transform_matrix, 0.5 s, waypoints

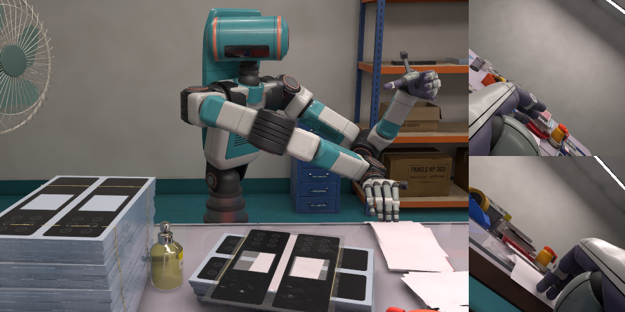R 705 -139 -1, 49 -56 -67, 44 -50 75, 50, tips 16 -4 122, 21 61 123, 4 62 123, -13 61 120, -28 63 108. L 623 54 287, -10 -99 -8, -98 11 -19, 93, tips 15 10 122, 21 -103 119, 4 -105 123, -13 -106 119, -28 -102 98. Camera 1202 -1117 428, -69 67 -25, 70 72 -1
right matrix: 0.751 0.438 0.494 0.705 0.660 -0.502 -0.559 -0.139 0.003 0.746 -0.666 -0.001; gripper: 0.050; thumb: 0.016 -0.004 0.122; index: 0.021 0.061 0.123; middle: 0.004 0.062 0.123; ring: -0.013 0.061 0.120; little: -0.028 0.063 0.108
left matrix: -0.195 -0.976 -0.099 0.623 -0.059 0.112 -0.992 0.054 0.979 -0.188 -0.079 0.287; gripper: 0.093; thumb: 0.015 0.010 0.122; index: 0.021 -0.103 0.119; middle: 0.004 -0.105 0.123; ring: -0.013 -0.106 0.119; little: -0.028 -0.102 0.098

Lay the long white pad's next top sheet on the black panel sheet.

right matrix: 0.732 0.339 0.592 0.696 0.682 -0.367 -0.633 -0.128 0.003 0.866 -0.500 -0.007; gripper: 0.049; index: 0.021 0.060 0.122; middle: 0.004 0.060 0.123; little: -0.028 0.064 0.108
left matrix: -0.194 -0.976 -0.099 0.623 -0.058 0.112 -0.992 0.054 0.979 -0.186 -0.079 0.286
